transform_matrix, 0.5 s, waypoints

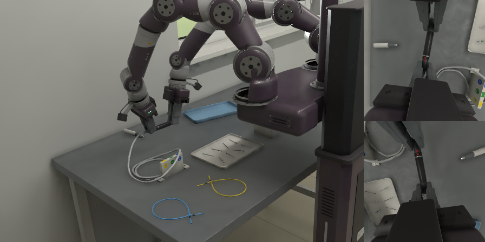R 437 189 92, 0 26 -96, 100 -5 -2, 15. L 441 296 98, 17 -35 -92, -98 6 -20, 15. Base. Camera -618 1086 655, 69 -61 -38, -69 -72 -8
right matrix: 0.055 0.998 -0.001 0.437 0.963 -0.053 0.265 0.189 0.264 -0.016 -0.964 0.092; gripper: 0.015
left matrix: -0.120 -0.979 0.166 0.441 -0.936 0.056 -0.347 0.296 0.331 -0.197 -0.923 0.098; gripper: 0.015
base: 0.000 0.000 0.000

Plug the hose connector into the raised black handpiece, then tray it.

right matrix: 0.050 0.999 0.000 0.437 0.964 -0.048 0.260 0.187 0.260 -0.013 -0.965 0.095; gripper: 0.000
left matrix: -0.120 -0.979 0.166 0.440 -0.930 0.053 -0.365 0.297 0.348 -0.198 -0.916 0.098; gripper: 0.000
